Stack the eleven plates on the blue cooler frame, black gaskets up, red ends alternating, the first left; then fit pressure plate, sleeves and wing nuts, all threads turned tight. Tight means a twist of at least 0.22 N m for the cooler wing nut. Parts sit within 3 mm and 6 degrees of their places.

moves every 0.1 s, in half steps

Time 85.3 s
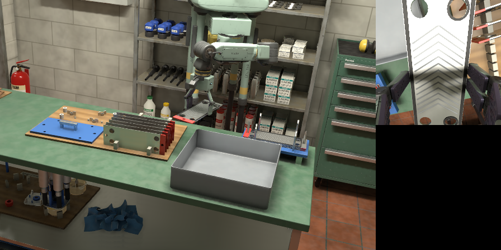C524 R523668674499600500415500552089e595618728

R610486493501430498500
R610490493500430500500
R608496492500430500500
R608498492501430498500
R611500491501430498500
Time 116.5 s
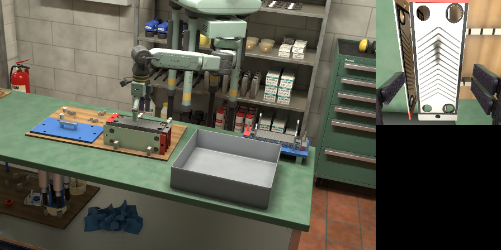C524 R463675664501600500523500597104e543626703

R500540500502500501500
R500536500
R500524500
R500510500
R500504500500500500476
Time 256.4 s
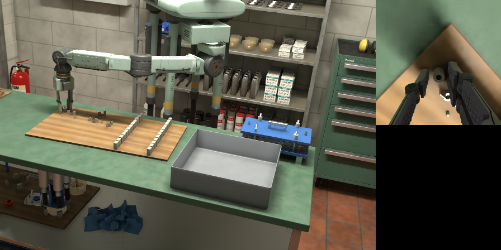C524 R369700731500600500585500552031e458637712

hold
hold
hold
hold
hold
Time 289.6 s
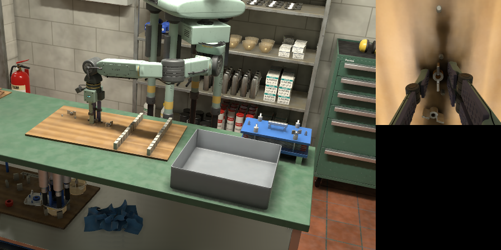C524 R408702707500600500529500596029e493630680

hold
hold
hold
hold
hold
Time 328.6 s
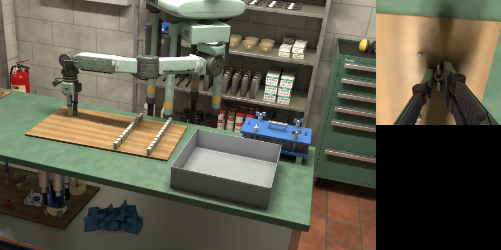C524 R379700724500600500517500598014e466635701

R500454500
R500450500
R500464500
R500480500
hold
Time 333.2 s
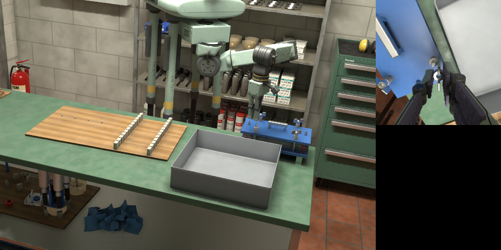C524 R579664660500600500436500423014e619618740

hold
R503502499
R508506502
R512510504
R514514503
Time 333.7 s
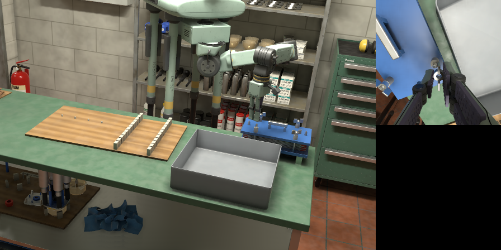C524 R580665660500600500436500424014e619618740

R514516503
R510516503
R504516502
R500514500
R500516500
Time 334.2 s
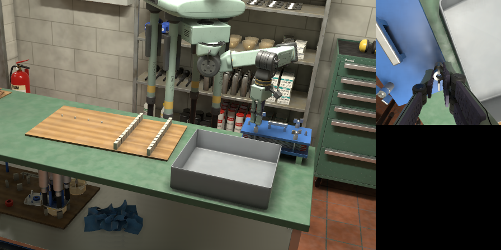C524 R582669660500600500436500424014e620620741

R500518500
R500516500
R500512500
hold
hold
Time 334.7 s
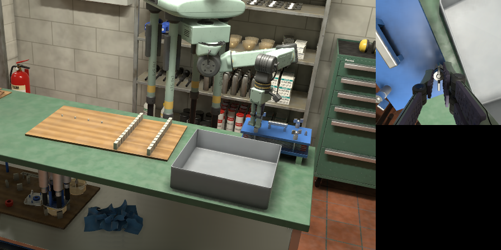C524 R582672660500600500436500424014e621622742

R500504500500544500500
R501504498500588500500
R501504498500612500500
R501504498500614500500e502514496
R499504497500612500500e500500500
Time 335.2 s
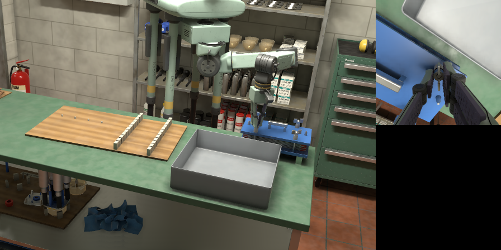C524 R582672660500600500402500481014e621626741

R498504499500616500500
R498504499500614500500e502512496
R498504499500614500500e499494502
R498504499500614500500
R498504499500606500529
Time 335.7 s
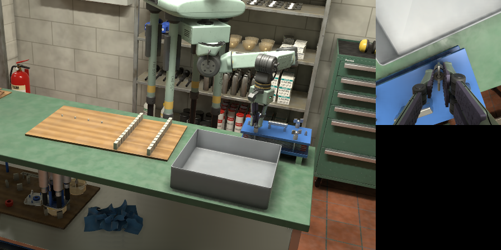C524 R582672660500600500431500572014e621625741

R498502499500572500500
R500500500
R500496500
R500494500502500501500
R499492502507500504500e495484493
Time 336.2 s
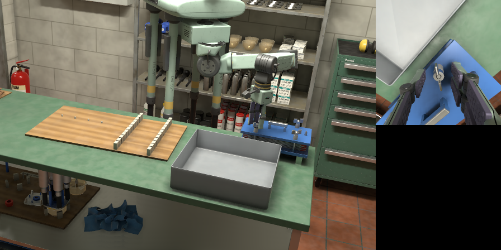C524 R582672660500600500457500590044e621627740

R497488505515500506500e491474486
R496486507519500508500e489470483
R496486507516500508500e490474485
R498492504509500505500e495486493
R499498502504500502500e497494496
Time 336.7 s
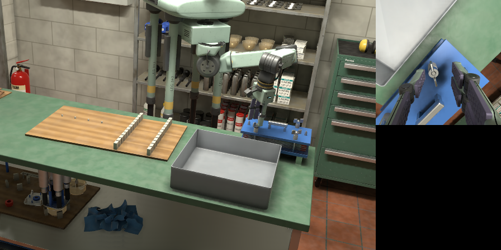C524 R581669661494599512458487590044e619622737

hold
R500500500
R496498498
R479498498
R459498501
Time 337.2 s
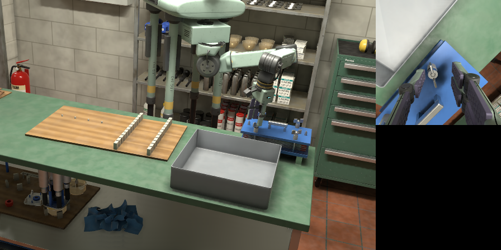C524 R580669661494599512458486589044e619621736

R456500520
R470500540
R496500554
R520500551
R544500532
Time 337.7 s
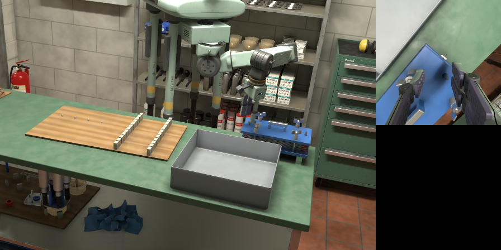C524 R575669670494599512458487590044e620621742

R556502509e503488533
R551502480e493470505
R536500458e488474476
R508500446
R485500447
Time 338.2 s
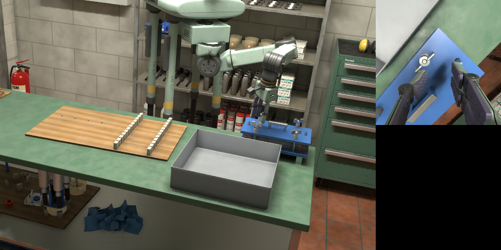C524 R585669665494599513458486589042e619617742

R461502463
R446500487
R445500514
R462500538
R487500554
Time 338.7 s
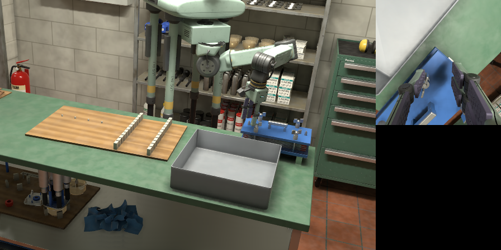C524 R574669664494599512457487590044e618616737

R511500556
R538500540502500501500
R554500517
R554502488
R542502463
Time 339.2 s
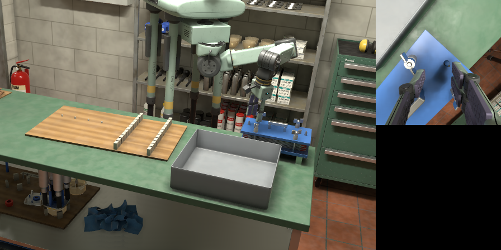C524 R583669671494599512458486590043e620618747

R515502447
R491500443
R463500458
R447500481
R443500509
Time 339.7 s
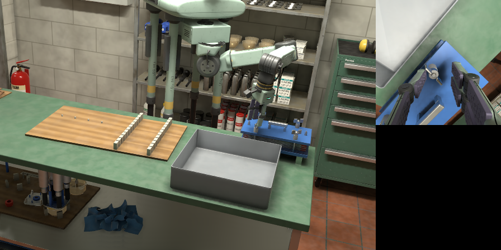C524 R579669661494599513457486589043e618617736

R455500533
R482500551
R504500556
R533500545
R550500524
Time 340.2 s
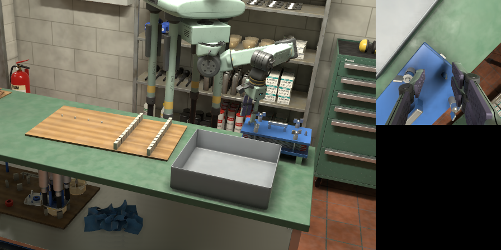C524 R576669671494599512458487590044e620617744

R555502495
R544502469
R523502449
R499500443
R471500453
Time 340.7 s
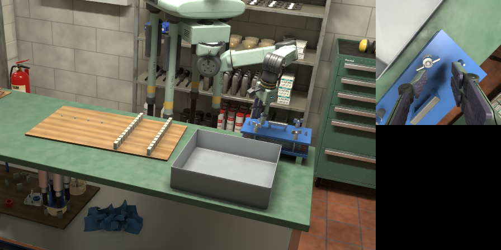C524 R584670664494599513458485589042e619618740

R452500475
R450500505
R458500528
R477492526
R493482512498500499500
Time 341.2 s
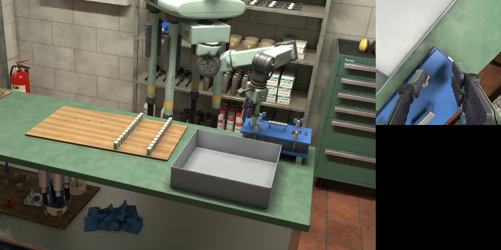C524 R575669664494599512458487590044e618617737

R514478496493500496500
R532478487488500493500
R540486480483500493500
R534494482485500494500
R520498488491500495500
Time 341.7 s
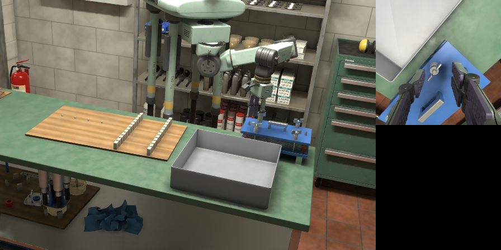C524 R581665661499600502457498590044e619616742

R507498495
R501500498498500499500
hold
hold
R500500500500482500485
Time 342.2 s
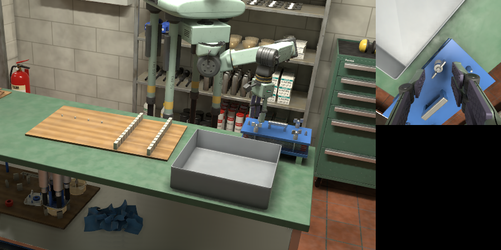C524 R582665660500600500457500590044e619616742

R500500500500460500500
R500502500500430500500
R501502498500406500500e495484502
R503502499500394500500e497492501
R503502499500392500500e497494501
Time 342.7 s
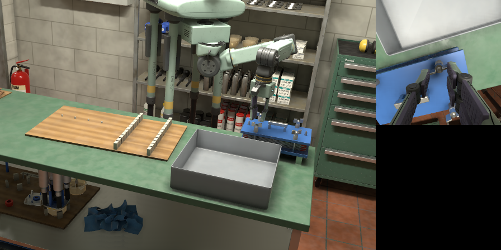C524 R582665660500600500412500547029e618612743

R503502499500392500500e501504498
R501502498500390500500
R501502498500388500500e503506499
R503502499500388500500e500502500
R503502499500392500500e499496502
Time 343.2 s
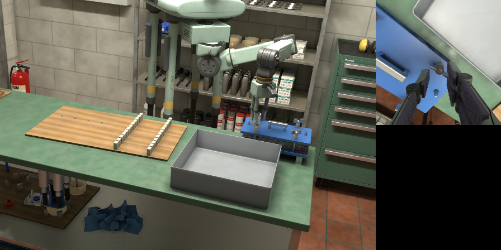C524 R583666660500600500411500454029e618612743

R503502499500394500500e500500500
R501500498500418500500
R501502498500442500500
R500500500500468500500
hold
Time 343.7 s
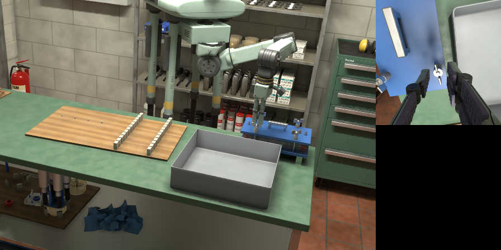C524 R583666659500600500456500410029e617610743

hold
hold
R502506501
R502512501498502499500e504512500
R503522499
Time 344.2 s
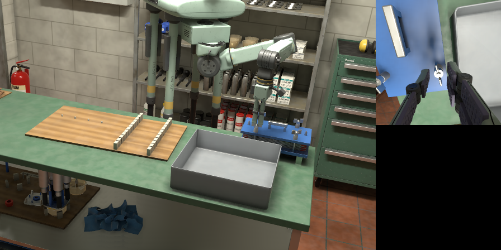C524 R584668660500600500457500409029e617611743

R501526498500502500500
R500526500
R500522500
R500512500
R500504500500500500485
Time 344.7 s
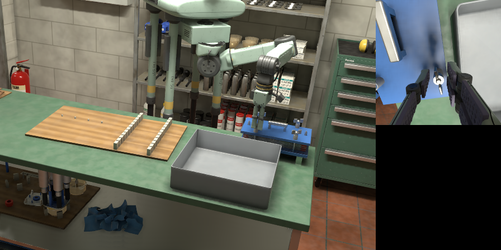C524 R584673659500600500457500410028e618614743

hold
hold
hold
hold
hold
R500498500500508500500
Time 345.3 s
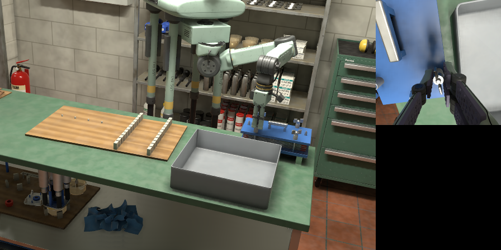C524 R584673659500600500457500410016e618614743

R498498499500544500497
R496498498500582500500
R495500497501604498500
R495500497501608498500
R494500499500610500500
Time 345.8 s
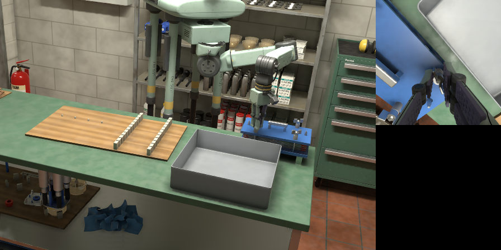C524 R583673659501600500410501456015e620619741

R496500500500610500500
R495500502500608500500
R495500502502612501500
R496500503502610501500
R497500505500612500500e499504497
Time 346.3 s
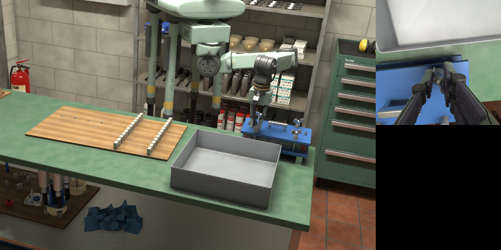C524 R581673659500600500412500548015e621626739

R497500505500612500500
R499500506501610498500
R499500506501610498500e501500503
R502500505501610498500e500486509
R503500506501610498500
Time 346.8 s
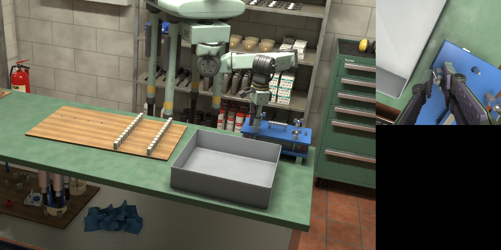C524 R580673660500600499490501600015e621626740

R503500506501612498500e501504503
R504500505501612498500e499490506
R504500505501606498500
R505500503501588498500
R506500501501562498500
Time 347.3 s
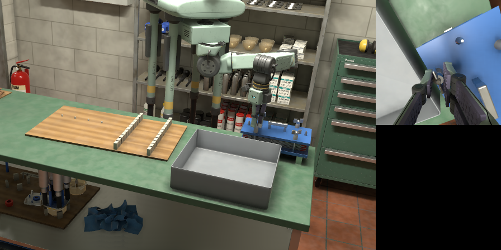C524 R581673661500600500568500573016e622628741

R504500500501550498500
R504500500500542500500e498488504
R503500499500528500500
R503500499
hold
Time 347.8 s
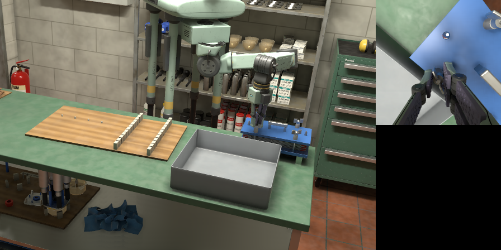C524 R581673662500600500589500545016e622627741

hold
R503500499498508499500
R503500499498510499500
hold
hold
R503500499501506498512
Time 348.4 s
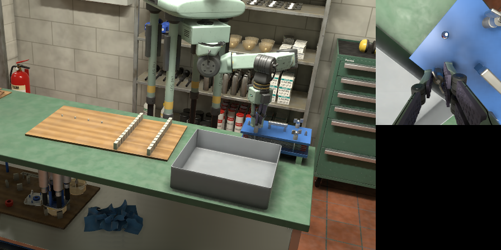C524 R581673662500600500590500543017e622627741

hold
hold
hold
hold
hold
R500498500
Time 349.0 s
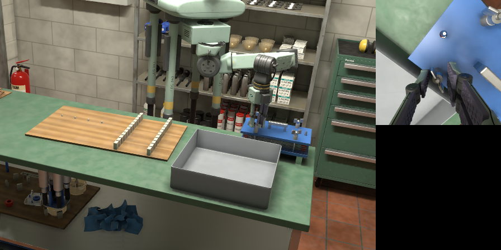C524 R582673662501600500591499541029e622627741

R500486500
R500474500
R498468499
R500470500499498502500
R506480501499482502500
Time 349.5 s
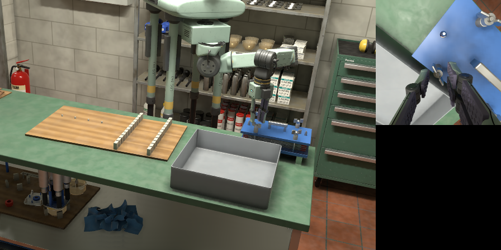C524 R582667662500600500591500541029e621624741

R518492505500460500500
R528498508500432500500
R537500511500410500500
R543500514500396500500
R544500514500392500500
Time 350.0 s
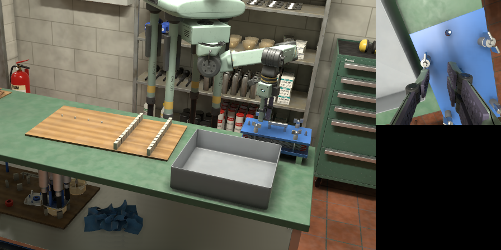C524 R589666664500600500549500587029e621619747

R543500514500392500500
R545500513500392500500
R545500513498390499500e490464531
R545500513500390500500
R545498513500390500500e499492524
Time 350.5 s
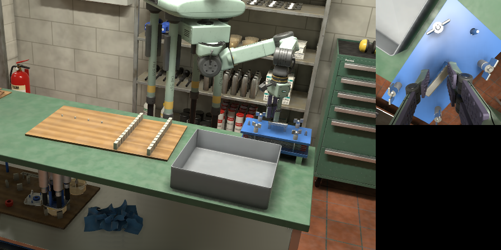C524 R601666667500600500456500590029e619612755

R545500513500390500500e502504522
R544500512498390499500e498494521
R545500513499390497500e501504519
R543500514500392500500e502506517
R544500512500394500500e498494517
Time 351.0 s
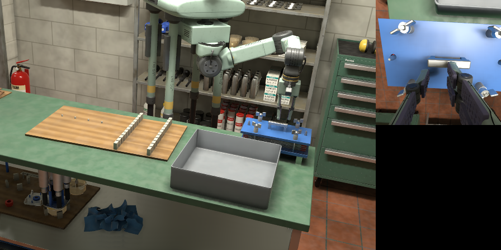C524 R612666671500600500401500514029e619613760

R545498513500390500500e501502516
R543500514500390500500e501506514
R545502513500390500500e497494514
R547500514501390498500e498498512
R544498512499392497500e502508510
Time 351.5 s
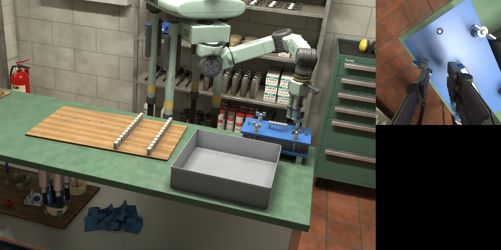C524 R624666674500600500433500426029e619612764

R539500512498398499500e500502513
R533500511500416500500
R523500508500444500500
R512500502500470500500
hold
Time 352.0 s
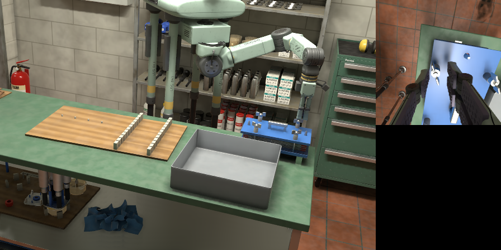C524 R631666676500600500489500401029e619611765

hold
hold
R498506504
R496514507
R497522510500498500500
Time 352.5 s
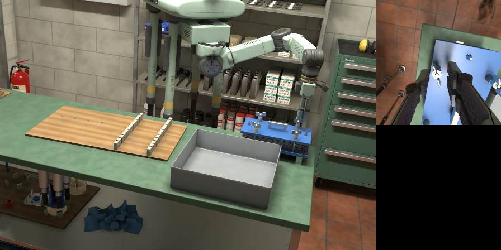C524 R631668677500600500490500401029e619611766

R496526507
R498526504
R500522500
R500512500
R500504500500500500484
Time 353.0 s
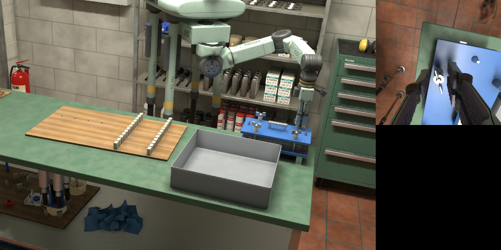C524 R630673678500600500491500400029e619614767

hold
hold
hold
hold
hold
R500500500500506500500
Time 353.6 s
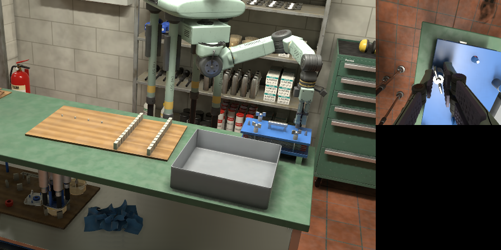C524 R630673678500600500490500400016e619614767

R499500497500542500500
R499500497500580500500
R497500496500600500500
R497500496501602498500
R496500495501604498500
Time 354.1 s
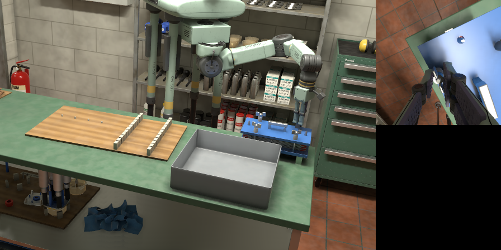C524 R630673677501600500434500425016e621618767

R495500497500606500500
R495500497500608500500
R496500500502608501500
R496500500502606501500
R495500502500604500500
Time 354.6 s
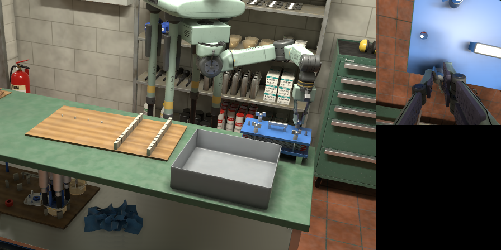C524 R629673676501600500402501518016e622623766

R495500502500606500500
R495500504502606501500
R495500504502606501500
R495500504502606501500e501504503
R497500505500604500500e497488505
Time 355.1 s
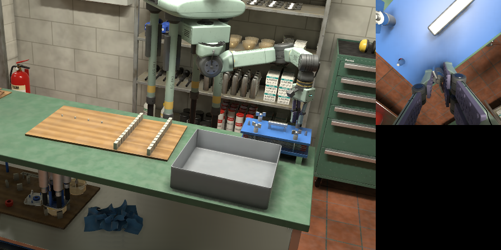C524 R628673677500600500455500589016e623627766

R497500505500606500500
R499500506502606501500
R499500506503604499500
R500500504501584498500e501504503
R500500504500562500500e495480504
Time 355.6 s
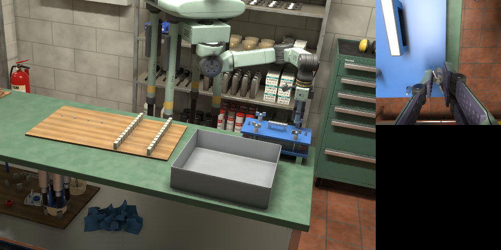C524 R628673678501600500534500594016e623628767

R501500503502548501500
R501500503502544501500
R501500503500530500500
hold
hold
